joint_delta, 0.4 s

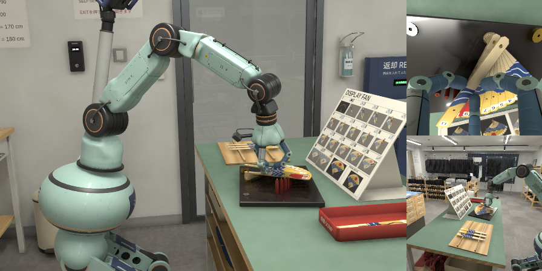R joints 38 31 80 19 61 -98, 464 -311 67, 11 13 -98, 62 77 17, 23, tips 0 -21 133, 16 10 132, -16 10 132. Torso joints 164. Base. Camera 115 -1495 452, 12 97 -22, 99 -13 -3

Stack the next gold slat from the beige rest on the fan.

R500501502501497499485t500502499i498498499m502498498 B500500500
